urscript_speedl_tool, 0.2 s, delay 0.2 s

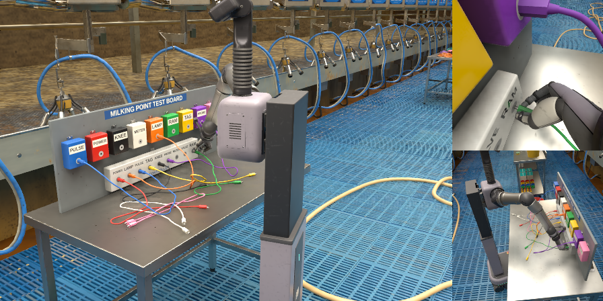R -149 658 2108, -71 69 18, 57 41 71, 3, tips 13 28 104, 14 51 105, 5 38 53, -8 36 47. Base. Camera 1530, 0 30 95, 100 0 0

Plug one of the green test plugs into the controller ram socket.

speedl(in_tool([0.000, 0.000, 0.000, 0.00, 0.00, 0.00]), a=5)
rq_move(255)
set_thumb([0.004, 0.023, -0.011])
set_index([0.002, -0.025, -0.015])
set_middle([0.000, 0.000, 0.000])
set_ring([0.000, 0.000, 0.000])
set_base([0.000, 0.000, 0.00])
